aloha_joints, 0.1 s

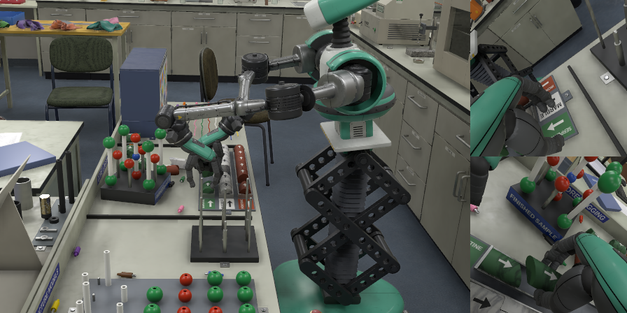R joints 92 -13 -100 71 -131 78 -86, 489 211 864, 0 3 -100, 100 -2 0, 33, tips 15 21 124, 24 68 126, 7 70 126, -10 42 59, -21 41 54. L joints 97 42 -102 53 105 -115 -167, 503 381 887, 0 0 -100, 100 3 0, 42, tips 15 -18 124, 24 -75 125, 7 -76 125, -10 -40 66, -21 -39 60. Torso joints 234. Base. Camera 492 1932 1562, -5 -93 -36, -100 4 3
[1.687, 0.739, -1.782, 0.929, 1.829, -2.014, -2.915, 0.44, 0.015, -0.018, 0.124, 0.024, -0.075, 0.125, 0.007, -0.076, 0.125, -0.010, -0.040, 0.066, -0.021, -0.039, 0.060, 1.601, -0.225, -1.745, 1.243, -2.282, 1.364, -1.495, 0.34, 0.015, 0.021, 0.124, 0.024, 0.068, 0.126, 0.007, 0.070, 0.126, -0.010, 0.042, 0.059, -0.021, 0.041, 0.054, 0.234, 0.000, 0.000, 0.000]

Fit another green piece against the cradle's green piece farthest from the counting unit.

[1.687, 0.741, -1.782, 0.932, 1.829, -2.013, -2.915, 0.44, 0.015, -0.018, 0.124, 0.024, -0.076, 0.125, 0.007, -0.075, 0.125, -0.010, -0.041, 0.066, -0.021, -0.039, 0.060, 1.548, -0.215, -1.726, 1.241, -2.344, 1.363, -1.480, 0.18, 0.016, 0.030, 0.123, 0.024, 0.063, 0.125, 0.007, 0.067, 0.125, -0.010, 0.042, 0.060, -0.021, 0.041, 0.055, 0.234, 0.000, 0.000, 0.000]
